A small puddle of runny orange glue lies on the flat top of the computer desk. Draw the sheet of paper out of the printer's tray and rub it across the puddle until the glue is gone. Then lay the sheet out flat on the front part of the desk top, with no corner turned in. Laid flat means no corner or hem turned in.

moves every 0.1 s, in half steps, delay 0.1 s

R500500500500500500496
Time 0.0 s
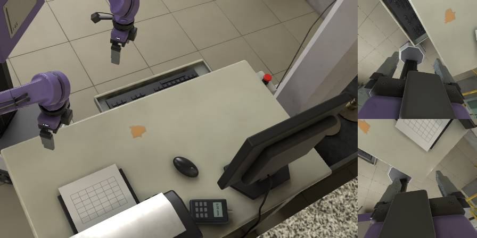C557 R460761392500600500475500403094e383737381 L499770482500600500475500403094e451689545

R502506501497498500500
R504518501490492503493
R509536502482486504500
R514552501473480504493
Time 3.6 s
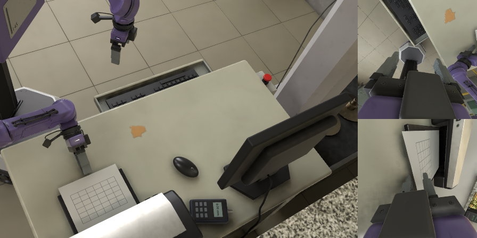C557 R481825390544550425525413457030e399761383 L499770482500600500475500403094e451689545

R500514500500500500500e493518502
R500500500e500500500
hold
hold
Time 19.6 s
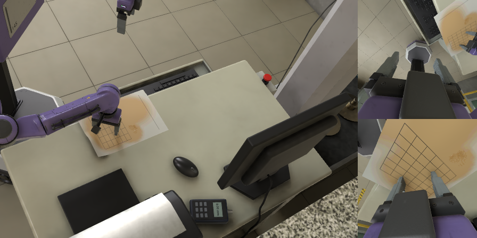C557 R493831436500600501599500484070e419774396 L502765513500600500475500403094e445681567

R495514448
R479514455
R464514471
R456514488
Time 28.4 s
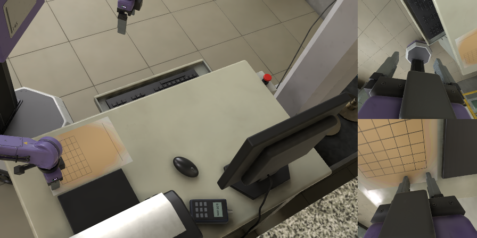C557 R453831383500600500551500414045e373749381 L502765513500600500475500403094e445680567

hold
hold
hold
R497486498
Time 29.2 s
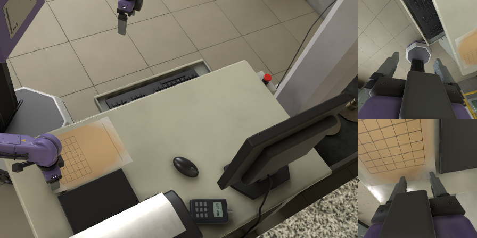C557 R452821383499600500550501414085e370747381 L502765512500600500475500403094e445681567

R487380523500500500509e477472507
R489404520e482478506
R492430514e489484504
R495462509e498494503
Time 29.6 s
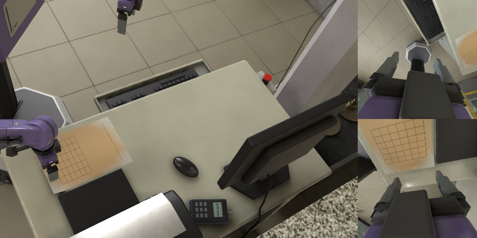C557 R450804387500600500550500414094e367743382 L502765512500600500475500403094e446680567

Re499496502
hold
R500498500
hold
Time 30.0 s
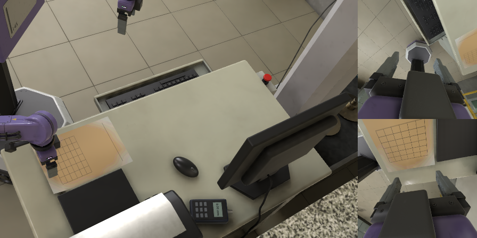C557 R450802387500600500550500414094e366743382 L502765512500600500475500403094e445680567

hold
hold
hold
hold
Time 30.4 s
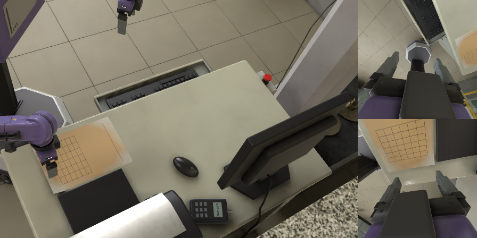C557 R450802387499600500550501414094e366743382 L502765512500600500475500403094e445680567

hold
hold
hold
hold
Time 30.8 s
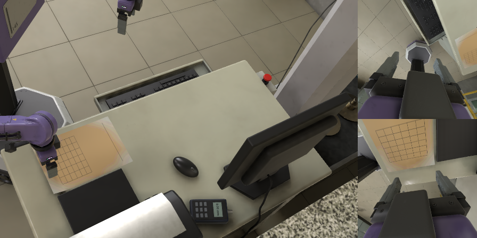C557 R450802387499600500550501414094e366743382 L502765512500600500475500403094e445680567

hold
hold
hold
hold
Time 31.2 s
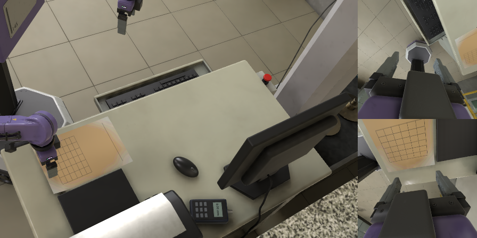C557 R450802387499600500550501414094e366743382 L502765512500600500475500403094e445680567

hold
hold
hold
hold
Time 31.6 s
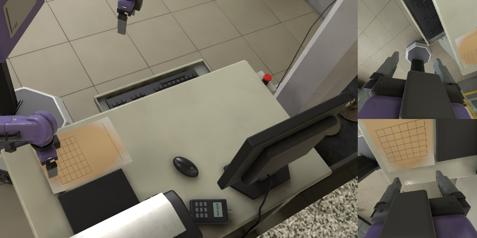C557 R450802387499600500550501414094e366743382 L502765512500600500475500403094e445680567

done
